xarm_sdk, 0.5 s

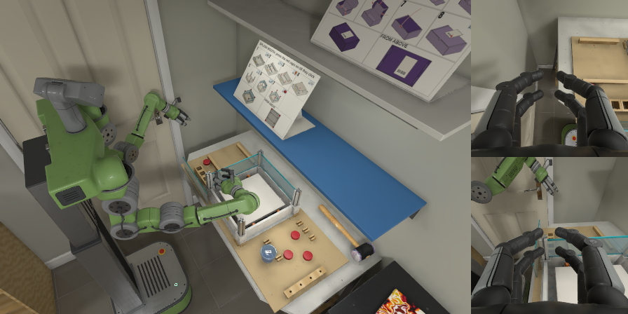R 502 -110 254, 1 97 -25, 100 -1 -2, 17, tips 18 -17 146, 18 17 147, -18 17 147, -18 -17 147. L 541 402 229, 64 0 -77, 1 -100 1, 18, tips 18 17 147, 18 -17 147, -18 -17 146, -18 17 146. Base. Camera 116 -908 1240, 36 62 -70, 86 -51 0
right.set_servo_cartesian([501.9, -110.0, 254.4, -176.5, -75.2, 86.1])
right.set_gripper_position(117)
right.move_thumb(18.3, -16.7, 146.4)
right.move_index(18.4, 16.6, 146.9)
right.move_middle(-18.4, 17.1, 147.0)
right.move_ring(-18.4, -17.2, 146.6)
left.set_servo_cartesian([540.8, 402.1, 229.3, 179.6, -40.1, 0.7])
left.set_gripper_position(122)
left.move_thumb(18.1, 17.1, 146.5)
left.move_index(18.4, -17.0, 146.9)
left.move_middle(-18.4, -17.1, 146.1)
left.move_ring(-18.4, 16.9, 146.3)
base.move(0.0, 0.0, 0.0)

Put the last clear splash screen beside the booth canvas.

right.set_servo_cartesian([494.5, -76.9, 259.5, -177.7, -66.3, 88.0])
right.set_gripper_position(118)
right.move_thumb(18.3, -16.5, 146.1)
right.move_index(18.4, 16.5, 147.0)
right.move_middle(-18.4, 17.0, 147.0)
right.move_ring(-18.4, -17.2, 146.5)
left.set_servo_cartesian([542.3, 400.2, 229.2, 179.8, -39.9, 0.6])
left.set_gripper_position(123)
left.move_index(18.4, -17.0, 147.1)
left.move_middle(-18.4, -17.1, 145.9)
left.move_ring(-18.4, 17.5, 146.1)
base.move(0.1, -0.2, 0.0)
